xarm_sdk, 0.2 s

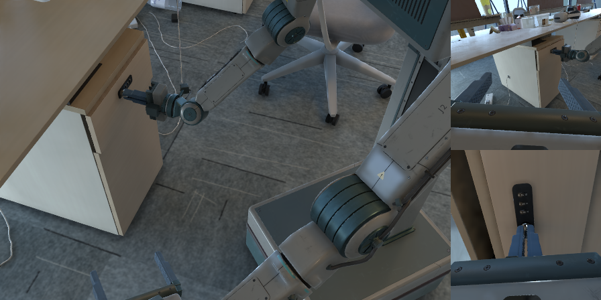R 506 -521 605, 71 -70 0, 0 0 -100, 4. L 690 109 787, 4 -99 -11, -98 -1 -22, 110. Camera 713 555 1611, -28 -58 -77, -90 44 0
right.set_servo_cartesian([506.2, -521.3, 605.0, -89.9, 0.0, -134.7])
right.set_gripper_position(34)
left.set_servo_cartesian([690.2, 109.1, 787.2, -117.8, -75.8, -150.8])
left.set_gripper_position(850)

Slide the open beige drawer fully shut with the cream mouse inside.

right.set_servo_cartesian([507.7, -523.8, 604.2, -89.9, 0.2, -134.7])
right.set_gripper_position(3)
left.set_servo_cartesian([689.9, 108.9, 787.3, -117.6, -75.8, -151.0])
